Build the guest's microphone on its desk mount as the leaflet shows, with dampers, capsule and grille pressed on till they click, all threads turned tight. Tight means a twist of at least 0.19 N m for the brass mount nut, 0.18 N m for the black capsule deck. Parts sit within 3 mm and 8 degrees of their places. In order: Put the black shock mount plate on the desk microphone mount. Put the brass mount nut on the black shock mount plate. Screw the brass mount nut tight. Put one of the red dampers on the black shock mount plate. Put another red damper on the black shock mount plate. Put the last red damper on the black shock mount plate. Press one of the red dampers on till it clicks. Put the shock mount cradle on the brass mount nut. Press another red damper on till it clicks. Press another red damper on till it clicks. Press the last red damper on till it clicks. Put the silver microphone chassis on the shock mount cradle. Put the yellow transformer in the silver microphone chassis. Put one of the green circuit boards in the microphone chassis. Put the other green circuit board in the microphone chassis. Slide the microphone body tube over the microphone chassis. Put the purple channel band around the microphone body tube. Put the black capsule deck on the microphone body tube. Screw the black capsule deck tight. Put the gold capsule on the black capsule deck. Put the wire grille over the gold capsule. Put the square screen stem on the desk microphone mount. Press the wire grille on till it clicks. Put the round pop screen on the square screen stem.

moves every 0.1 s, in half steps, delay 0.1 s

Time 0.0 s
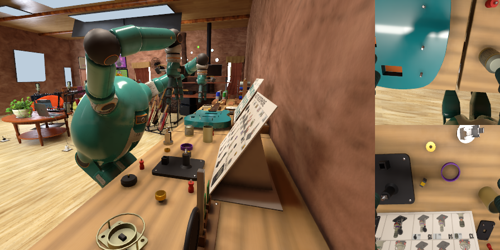C515 R489521441500600500523500597126t500425646i512574647m488574647e444479383 L524533530500600500476500403126t500575645i512426647m488426647e500488599

hold
B501499499
B503495497
B505489493
B508484489
B510479486
B513475484
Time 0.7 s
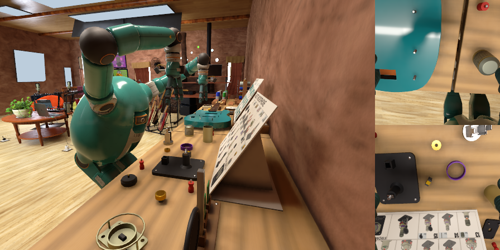C515 R489521435500600500525500597126t500425646i512574647m488574647e443479378 L526533524500600500474500403126t500575645i512426647m488426647e502488593

B514471481
B516468478
B517466477
B518464476
B518462475
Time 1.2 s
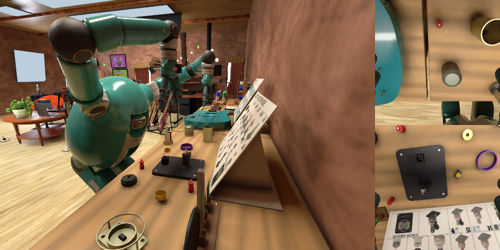C515 R487521409500600500533500594126t500425646i512574647m488574647e435479353 L531533494500600500466500406126t500575645i512426647m488426647e514488562

B519462474
B519463475
B518464476
B516466477
B515468479
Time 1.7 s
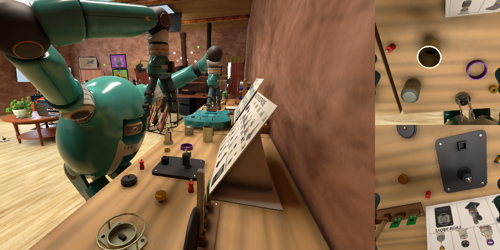C515 R482521379500600500541500591126t500425646i512574647m488574647e425479329 L534533460500600500458500409126t500575645i512426647m488426647e523488529

B514471481
B513476484
B510480486
B508485489
B505490493
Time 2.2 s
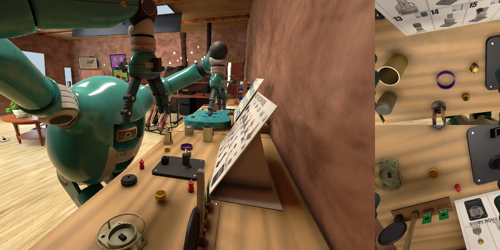C515 R477521360500600500547500588126t500425646i512574647m488574647e418479315 L533533437500600501452500412126t500575645i512426647m488426647e527488509

B502495497
hold
hold
hold
hold
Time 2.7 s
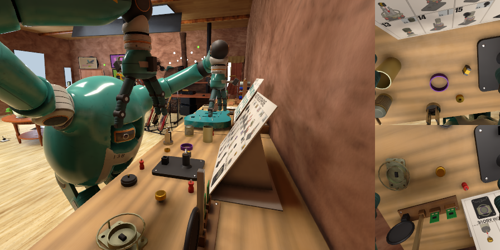C515 R476521358500600500548500588126t500425646i512574647m488574647e417479313 L533533434500600500451500413126t500575645i512426647m488426647e527488507

Lt500498500i500502500m500502500
Lt500490500i500510500m500510500
Lt500488500i500512500m500512500
Lt500489500i500511500m500511500
Lt500492500i500511500m500511500
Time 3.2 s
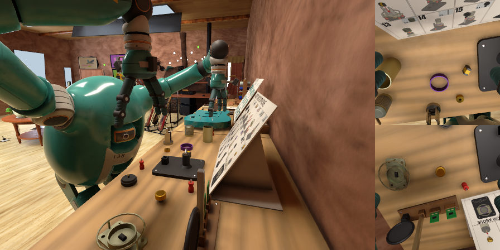C515 R476521357500600500548500588126t500425646i512574647m488574647e417479313 L533533434500600500451500413111t500565646i512437647m488437647e527488507

Lt500494500i500511500m500511500
Lt500495500i500511500m500511500
Lt500494500i500511500m500511500
Lt500493500i500511500m500511500
Lt500492500i500511500m500511500
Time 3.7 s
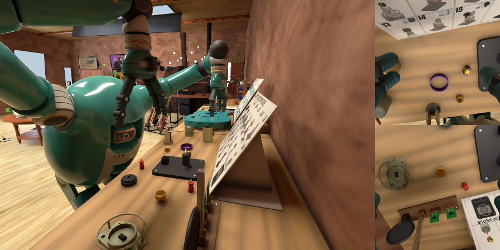C515 R476521357500600500548500588126t500425646i512574647m488574647e417479313 L533533434500600500451500413086t500555646i512452647m488452647e527488507

Lt500492500i500511500m500511500
Lt500491500i500511500m500511500
Lt500491500i500505500m500505500
Lt500491500i500505500m500505500
Lt500490500
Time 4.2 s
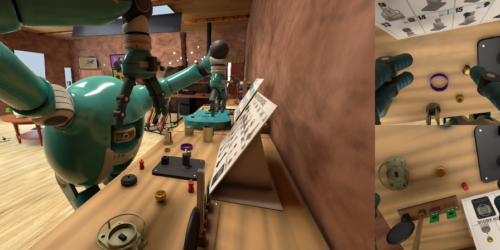C515 R476521357500600500548500588126t500425646i512574647m488574647e417479313 L533533434500600500451500413061t500544646i512466647m488466647e527488507

Lt500499499i500504499m500504499
Lt500499500i500501500m500501500
Lt500498500i500501500m500501500
Lt500493499i500503499m500503499
Lt500495500i500501500m500501500
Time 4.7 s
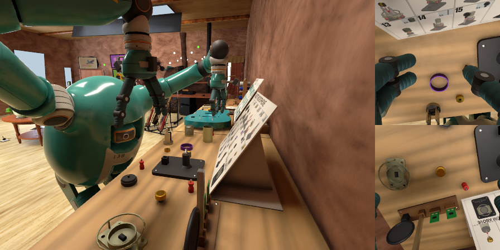C515 R476521357500600500548500588126t500425646i512574647m488574647e417479313 L533533434500600500451500413049t500535646i512469647m488469647e527488507

Li500502500m500502500
Li500498500m500498500
Li500499500m500499500
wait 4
L513506520500498500500
L530516548500496500500
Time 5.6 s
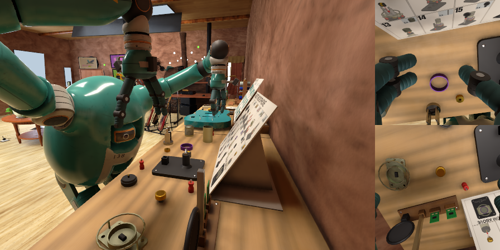C515 R476521357500600500548500588126t500425646i512574647m488574647e417479313 L534533436500600500452500412046t500533646i512469646m488469646e527488508

L546524576500494500500
L554528590500494500500
L559530596500492500500
L564530597500492500500
L579526581500494500500
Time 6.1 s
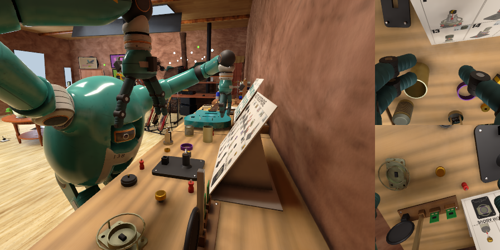C515 R476521357500600500548500588126t500425646i512574647m488574647e417479313 L548540459500600500458500409046t500533646i512469646m488469646e521495526

L595518557500496500500e496508511
L599524531e511502484
L592536510501498497500
L564558501
L530576498501500497500
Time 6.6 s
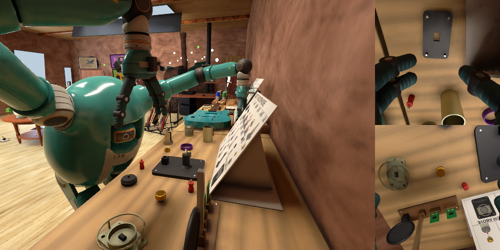C515 R476521357500600500548500588126t500425646i512574647m488574647e417479313 L570548467499600500460499408046t500533646i512469646m488469646e522497525

L509578500
L502568499
L499544498
L499518498
hold
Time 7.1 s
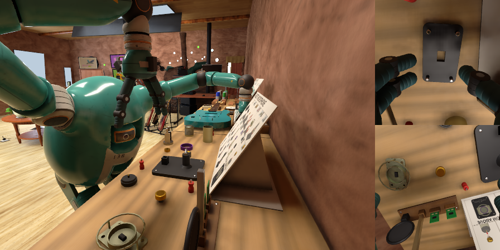C515 R476521357500600500548500588126t500425646i512574647m488574647e417479313 L572564467500600500460500409046t500533646i512469646m488469646e524502524

L500500500
hold
L497518499
L494542496500502500500
L494554496
L497552497t500498500i500501500m500501500
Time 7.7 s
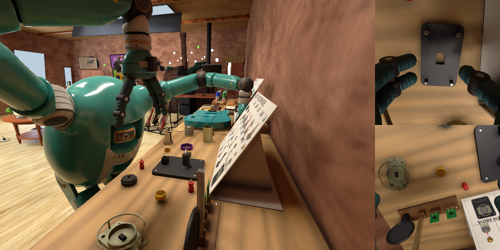C515 R476521357500600500548500588126t500425646i512574647m488574647e417479313 L571570467500600500459500409046t500533646i512469646m488469646e525504524

L500536500t500489500i500510500m500510500
L500516500t500488500i500512500m500512500
Lt500489500i500512500m500512500
Lt500495498i500504499m500504499
L500508500t500488495i500508497m500508497
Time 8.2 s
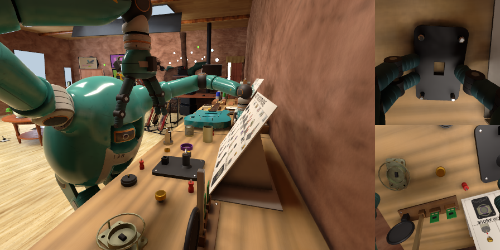C515 R476521357500600500548500588126t500425646i512574647m488574647e417479313 L571575466501600500459500409038t500528647i512473648m488473648e525505524

Lt500481492i500513495m500513495
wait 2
Lt500482494
hold
L500504500
L500500500
L500476500
L500444500e493478503
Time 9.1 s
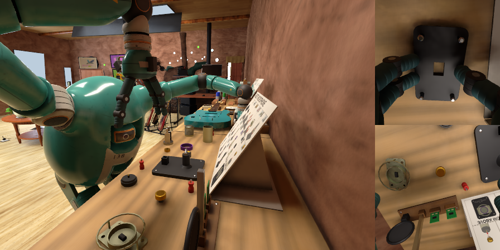C515 R476521357500600500548500588126t500425646i512574647m488574647e417479313 L571574466500600500459500409038t500528646i512472647m488472647e525505524

L500418500
L498408501
L500406500
L500406500
L484412503
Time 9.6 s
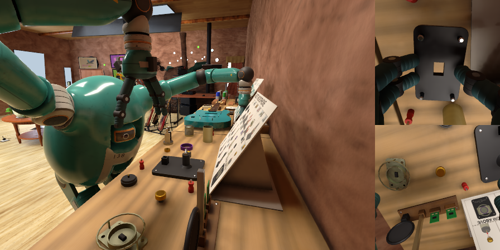C515 R476521357500600500548500588126t500425646i512574647m488574647e417478313 L571552466500600500459500409038t500528646i512472647m488472647e524499524

L463422510
L432446519
L404476524
L390496513501510502500
L389504490499520503500
